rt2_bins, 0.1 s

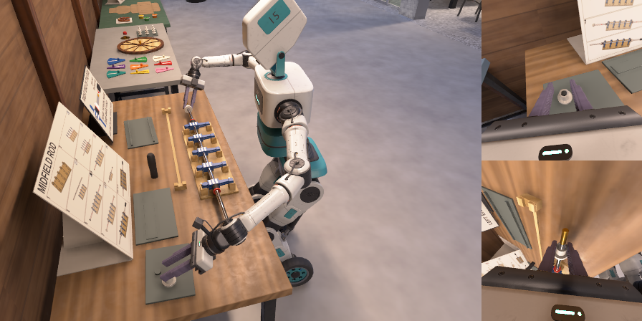R 470 -378 47, 27 61 -74, -90 -12 -42, 26. L 551 718 70, 82 -6 -58, -8 -100 0, 43. Base. Camera 405 1458 994, -10 -80 -59, -99 13 -2

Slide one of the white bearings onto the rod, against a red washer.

0 126 144 128 128 128 128 255 128 128 128 128 128 128 170 128 128 128
